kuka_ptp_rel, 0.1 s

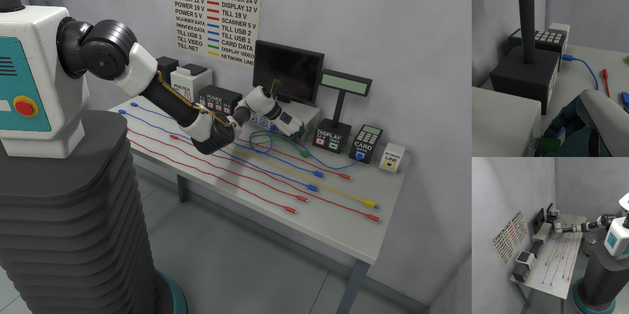R joints 11 39 65 -10 -73 132, 395 -684 40, 43 -31 -85, -57 -82 1, 6, tips 18 32 124, 15 61 125, 6 45 63, -10 43 56, -22 42 51. Torso joints 433. Base. Camera -673 -466 695, 81 1 -59, 3 -100 3

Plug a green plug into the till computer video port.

GRIP(0.0)
